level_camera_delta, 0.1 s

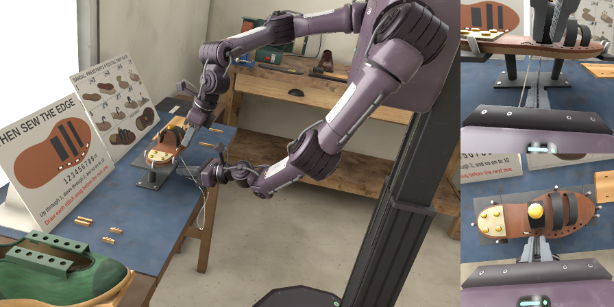R -61 509 1077, -30 95 8, 23 0 97, 10. L -69 612 1077, -91 25 33, 34 0 94, 1. Base. Camera 646, 6 44 89, 99 -14 0

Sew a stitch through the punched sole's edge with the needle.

R491503501500500500500 L500496500500500500499 B500500500
